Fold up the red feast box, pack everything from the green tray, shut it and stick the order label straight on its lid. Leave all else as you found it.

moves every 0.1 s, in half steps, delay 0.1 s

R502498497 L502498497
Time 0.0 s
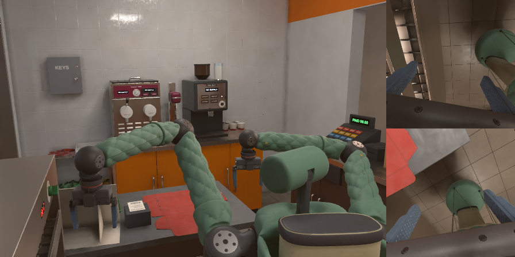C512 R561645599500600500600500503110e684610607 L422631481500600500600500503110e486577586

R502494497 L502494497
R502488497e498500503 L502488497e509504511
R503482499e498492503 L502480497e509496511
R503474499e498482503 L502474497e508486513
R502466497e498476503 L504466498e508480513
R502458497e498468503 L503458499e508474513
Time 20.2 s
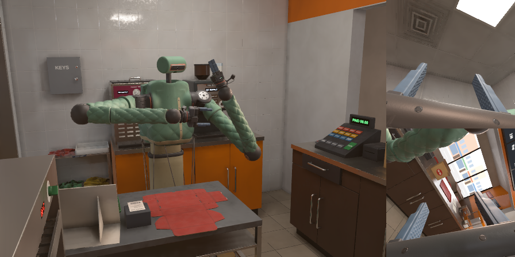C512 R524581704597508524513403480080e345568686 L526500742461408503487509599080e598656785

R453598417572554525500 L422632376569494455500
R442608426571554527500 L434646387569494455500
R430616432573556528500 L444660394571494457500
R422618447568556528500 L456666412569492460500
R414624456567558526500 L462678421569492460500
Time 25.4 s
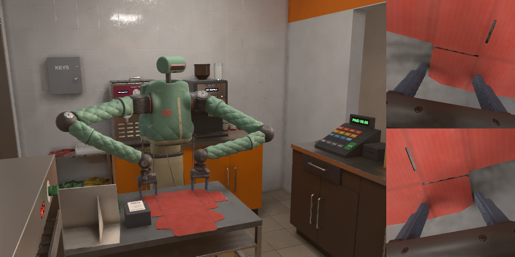C512 R429699701505600502404506472080e317582702 L505700723495600499404494472080e618622781

hold
L501500503500500500500
hold
R505498503 L497500501
R512500503 L488502497
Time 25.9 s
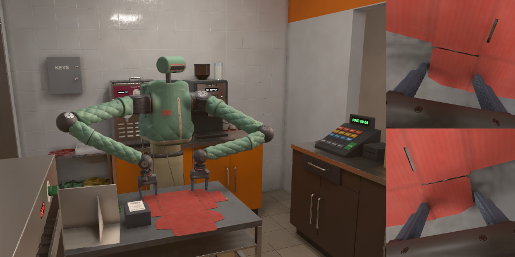C512 R429700701505600502404505472080e317582702 L505700723495600498404495472080e618623781

R515500503 L483502496
R512500503 L488502497
R511494502498498499500 L489496498499500502500
R511484505498498503500 L489484498500500500500
R513468506 L487470498499500497500e490486476
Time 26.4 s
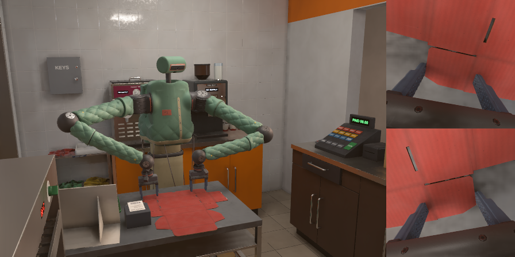C512 R430700701503600501404503472082e319583701 L504700722497600499404497472082e616623778

R520454509500500500500 L481456499
R526448511501500496500e511478491 L473448496
R537446513500500493507 L466446493497500508506
R520464509502498489500 L484464499497500512500
R482494498503498488500 L520494509495502514500
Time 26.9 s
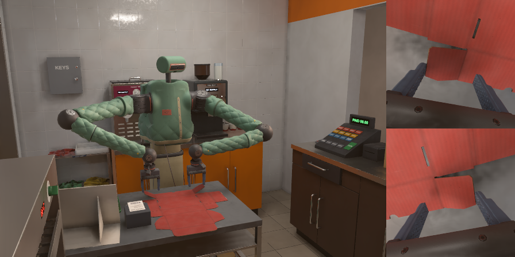C512 R433690702500600500404500472082e321577699 L501690721500600500404500471082e614618773

R458524491504500483500 L542524517496500517510
R466542493504502483500 L534542514496500517500
R490544500504500483500 L512544508495500518500
R507532505504500483500e498516503 L496534499494500515490
R518510505503500485500 L486512495495500514500e502510508
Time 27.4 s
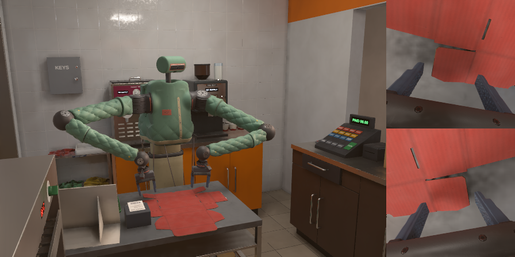C512 R428696701513599504405514472080e311581707 L506696723487599496405486472090e622622786

R521494505505500486500 L482494495495500514500
R528474509503500488500 L477472494495500514500
R531452514502500489500 L469454496497500512500
R547442520501500491487 L452444492498500511488
R557450520502500494500 L445450489
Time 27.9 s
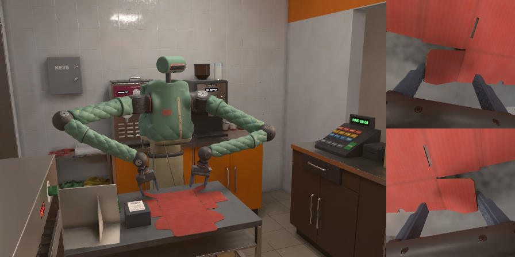C512 R433693702524597507407525473080e309581709 L501693721476597493407475473080e622622788

R556466517502500494470 L447466485498500506480
R549484514503500488500 L454484486495500511500e480510476
R543502515505500482493 L458502491493500517493e486520493
R542514517505500482500e519520486 L458514493494500520500
R542526517503500485500e529522479 L458526493496500517500
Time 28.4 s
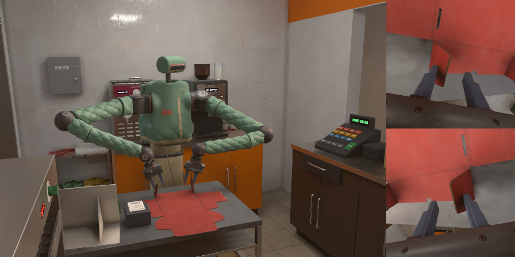C512 R445686705531595509409532474044e314581705 L489686718469595491409468473044e617624781

R539534514501500491500 L464536492
R528540512498500499500 L473538494497500501500
R517530507493500503500 L485530497495500494500
R505512506479500505500 L496512502486500485500
R494488505462502503500e489538516 L506488509470498477500
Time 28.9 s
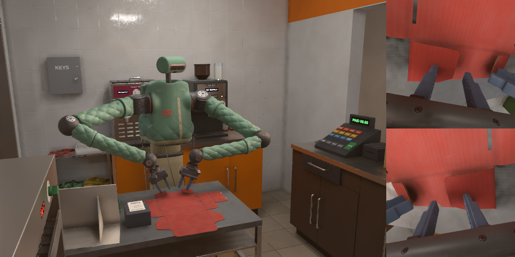C512 R454695708538592510412539474044e321587700 L480695715463592487412461475044e612632779

R485470504447504503492e471544528 L515470510455496469492
R470468498439508507500e472546530 L527468514451494462500
R464470492432510511500e488544518 L539470514448490455500
R457480485430516513486e499548512 L550480512448484452486
R452488482429520512500e509556508 L555490511447478454500
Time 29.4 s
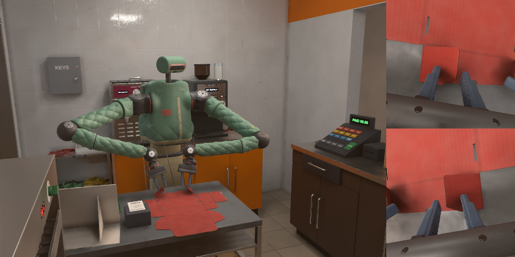C512 R450690708534590472409523464036e315597706 L484691717487590458404477482036e610632777

R454494483440520510497e506552509 L553494512454480461495
R462496488461514504500e499534512 L541496514468486476497
R475498495480506501481e496512509 L526498511485494487483
hold
R498498503497500501500
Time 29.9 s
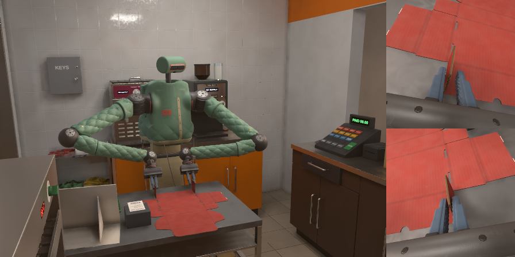C512 R439688703521568430404501472003e315607709 L495689720520567429404499472019e607637777

hold
hold
hold
L502500501499500502500
hold
hold
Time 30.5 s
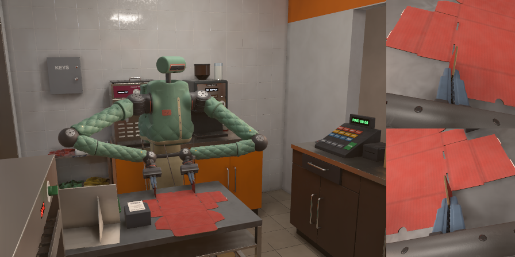C512 R438688703521567429404500472002e315607709 L496689720521567429404501472002e607637777

hold
R504496501506500502500 L504496501506500502500
R508494498511500502500 L507494500509500504500
R511492498512500503500 L509492497512500503500
R509492497514500505500 L508492498512500503500
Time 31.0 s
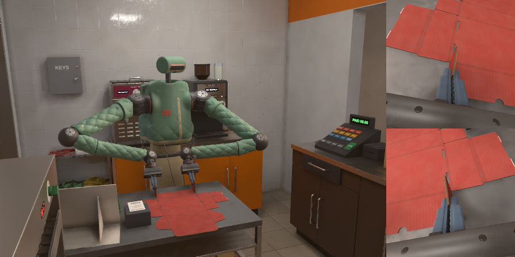C512 R439688703520571432404500472002e315606709 L497688720520570432404500472002e608636778

R508492498514500505500 L508492498514500505500
R508492498515500503500 L508492498514500505500
R508492498514500505500 L508494498514500505500
R509494497514500505500 L507494497514500505500e508480496
R509494497514500505500 L508494496514500505500
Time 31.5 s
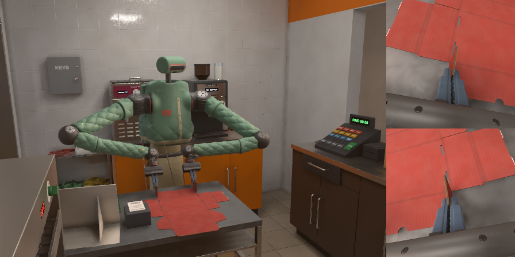C512 R441686702517579441404500472002e316603707 L499687719517579441404500472002e611633778

R509494497513500502500 L509494497512500503500
R509494497513500502500e512480486 L508494498514500505500
R508494498514500505500 L508494498514500505500
R508494498514500505500 L507494497514500505500
R509494497515500503500 L509496497514500505500
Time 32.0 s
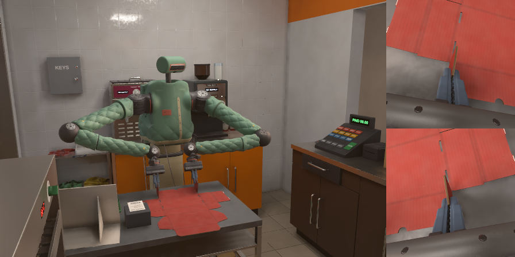C512 R443685700514586451404500472002e319598704 L501686717514585450404500472002e613629778

R509494497515500503500 L507496497514500505500
R509496497514500505500 L508496496514500505500
R509496497514500505500 L508496496514500505500
R509496497515500503500 L509496497514500505500
R509494497515500503500 L508496498515500503500
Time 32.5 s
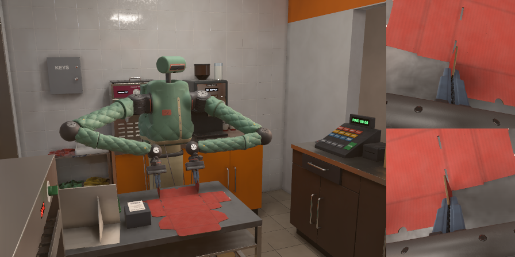C512 R445685699511591461404500472002e321595702 L502685715511591460404500472002e615626778

R509496497515500503500 L508496498515500503500
R509496497514500505500 L509496497514500505500e503486495
R509496497514500505500 L509496497514500505500e503484495
R509496497514500505500 L508496496514500505500
R509496497514500505500 L507496497514500505500
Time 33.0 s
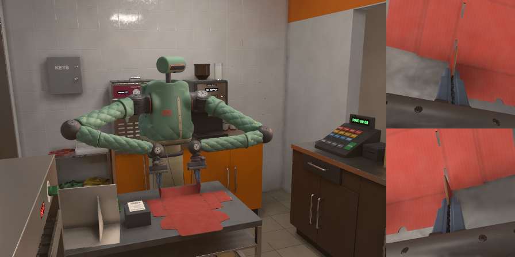C512 R447684697508595471404500472002e324593699 L504685714508595470404500472002e616623778

R509496497515500503500e519490486 L508498496514500505500
R509496497513500502500e519488486 L509498497514500505500
R509498497513500502500 L509498497514500505500
R509498497514500505500 L509498497514498505500
R509498497514500505500 L508498496515500503500
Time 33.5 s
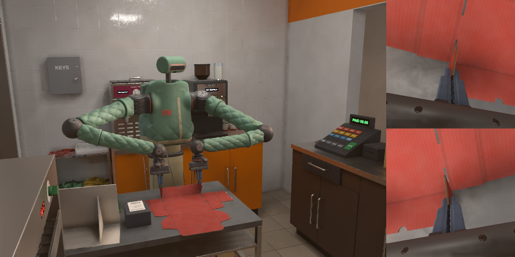C512 R449684696505598483404500472002e327590697 L506684713505598481404500473002e617621778

R509498497512500503500 L508498496515500503500
R508498496513500502500 L508498496514500505500
R509498497513500502500 L509500497514500505500
R509500497515500503500 L509500497514500505500
R509500497514500505500 L509500497515500503500
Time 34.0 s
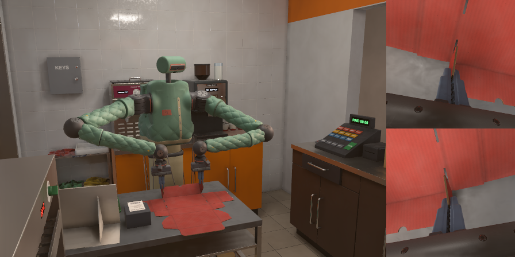C512 R451684694502600495404500472002e330589695 L508684711502600493404500472002e616620777

R509500497512500503500 L509500497515500503500
R511500495512500503500 L509500497514500505500
R511500495513500502500 L508500498514500505500
R509500497513500502500 L508502498514500505500
R509500497512500503500 L508502496515500503500
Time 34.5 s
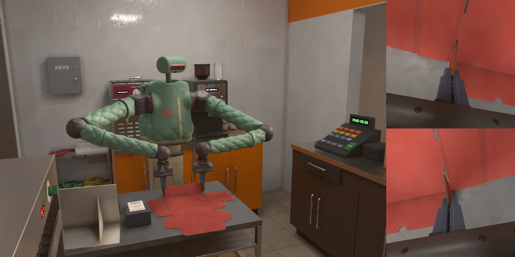C512 R453684692498600508404500472002e334589692 L510684709498600507404500472002e616620776

R509500497512500503500e525502488 L508502496513500502500e491496484
R509500497513502502500e525502488 L509502497512500503500
R509500497512502501500 L508502498512500503500
R507500500509500501500 L507502500508500503500
hold
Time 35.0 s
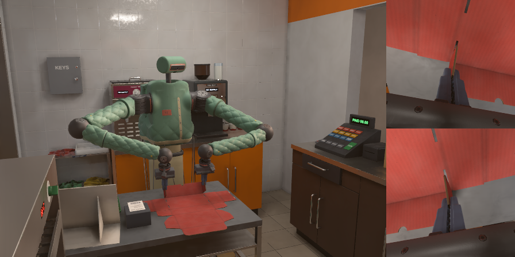C512 R455685691495598519404500472002e338589690 L512685708495598518404500473002e615619774

hold
hold
R504500501504500501500 L502502501506500502500
R507502497511500502500 L506504499512500503500
R511502495513502502500 L509504497514500505500
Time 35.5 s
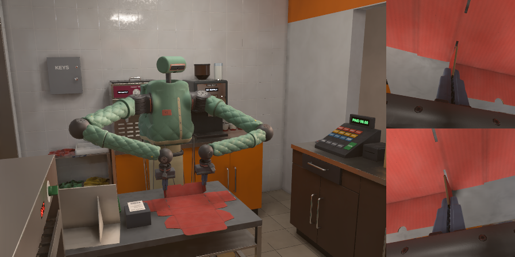C512 R455685691493597522404500472002e339589690 L513685707494598521404500473002e615619774

R511502495512502503500 L509504497514500505500
R509502497512500503500 L509504497512500503500
R509502497512500503500 L508504498512500503500
R509504497512502501500 L508504498512500503500
R509504497511500502500 L508504498513500502500
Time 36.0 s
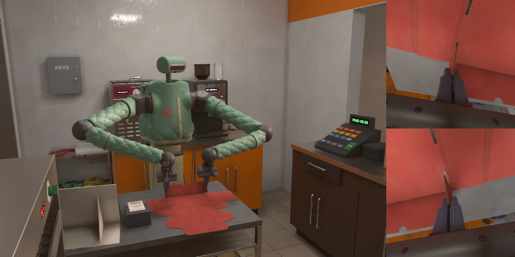C512 R457685689490594534404500472002e344591688 L515685706490594533404499472002e614620773

R509504497511500502500 L508506498513502502500
R509504497511500502500 L509506497512502503500
R509504497511502502500 L509506497512500503500
R511504498511502502500 L508506498512500503500
R510504500511502502500 L508506498512500503500
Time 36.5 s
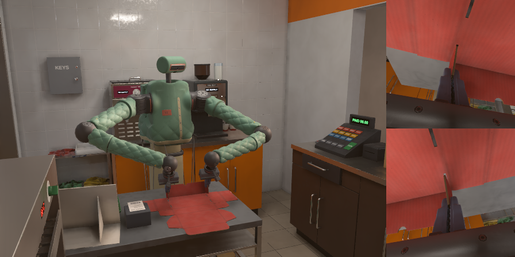C512 R459686688487589545404500472002e349594686 L517686704487589544404499472002e612621771

R510504500511502502500 L508506498512502503500
R509504497511502502500e530512492 L508506498512500503500
R509504497511500502500e533512491 L507506500511500502500
R509504497511502502500e532518493 L508506498511500502500
R510506500511502502500e532518493 L508508498512502503500
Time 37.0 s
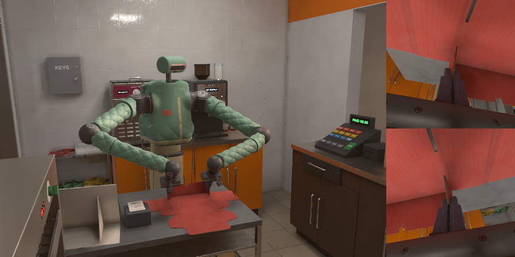C512 R461688686484582554404500472002e354596685 L518688703484583554404500472002e609623769

R510506500511502502500 L507508500511500502500
R510504500509500501500 L507506500509500501500
R509504501507502500500 L508506503506500502500
R508502503506502502500 L508506503506500502500
R508502503504502501500 L508504503504500501500
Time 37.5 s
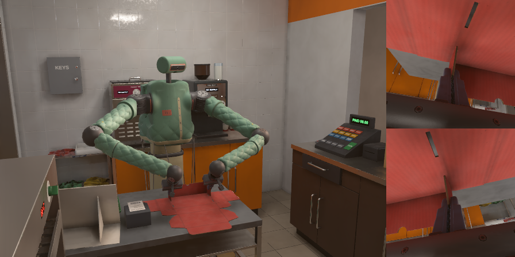C512 R463689685482576562404500472002e359599684 L520689702482577562404500472002e607624767

R508502503504500501500 L508504503504502501500e487500487
R509502501504502501500 L508504503504502501500e489494485
R509502501504502501500 L508504503506500502500e491488482
R507502500504502501500 L506504502504500501500e491486482
R507502500504500501500 L506504502504500501500e489488480
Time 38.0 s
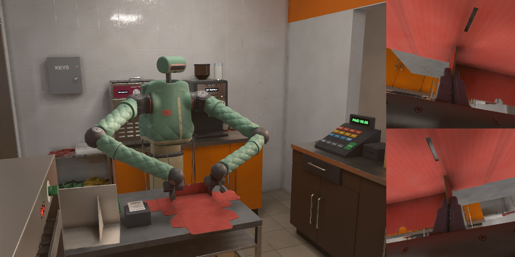C512 R464690685481572567404500472002e362601683 L522689702481572566404500472002e606623766

R509502501504500501500 L508504503504500501500e489494485
R508502503504502501524 L508504503506500502524
R507504505504502501500
R503504502 L503506502
R502498501502500501500
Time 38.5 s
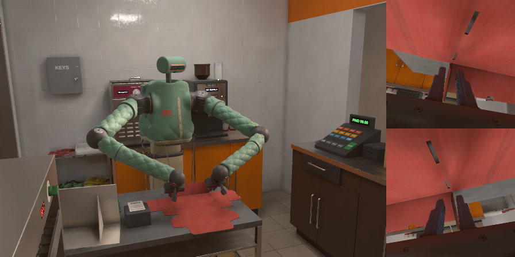C512 R466691685481569569404501473026e365602683 L523691702480570569404500472026e606621764

R500490500497500501500 L500490500498500499500
R502466487489500498500 L505466486489500498500
R499444470480500494500 L515444471479500495500
R478446461466500489500 L536448479467500492500
R450470463454500486540e430454513 L559472495454498490540
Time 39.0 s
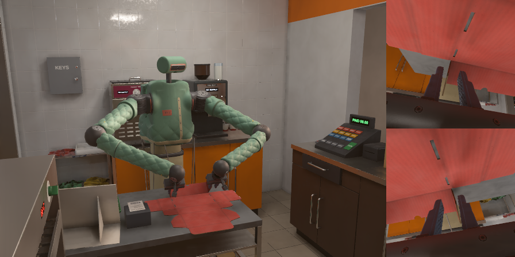C512 R466684681482576563404501472026e363598683 L525684698482576562404500472026e608617764

R422492468445502482540e394460531 L582494515443498488540
R409504474438502477540e375470548 L595504524436498487540
R402510474437502476531e369476560 L599510529434498486540
R406514474440502478500 L594514526436498487540
R438528481459502486500 L562528519455500491540
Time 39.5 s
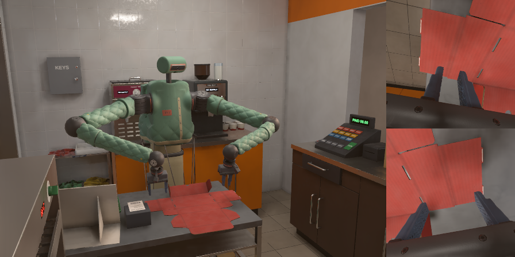C512 R447683673498598522404504473080e332587693 L545683701490598520404496472026e628608788

R466542489477500491500 L536544508476500496540e513510538
R492534494 L511536498494500498531
R498516496 L504516498
hold
hold
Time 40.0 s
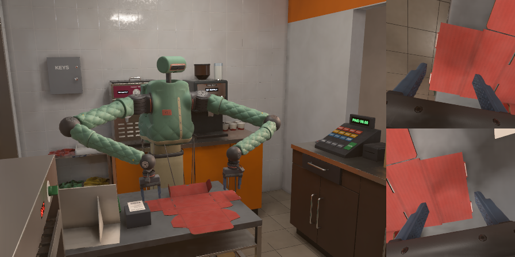C512 R438690670505600502404506472080e322589700 L554691703495600499404495473080e634608801

hold
hold
hold
hold
hold
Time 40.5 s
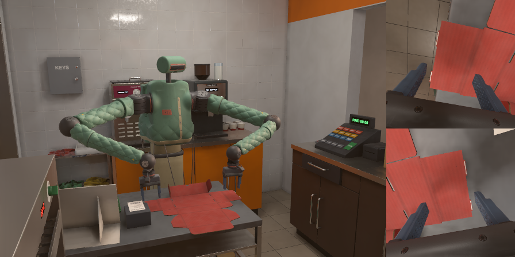C512 R438690670505600502404506472080e321589700 L554690704495600499404495473080e634608801

hold
R502528501497500501500 L497528498
R502556501497502501500 L495554497498500499500
R502556501 L495556497
R503530499 L495530497
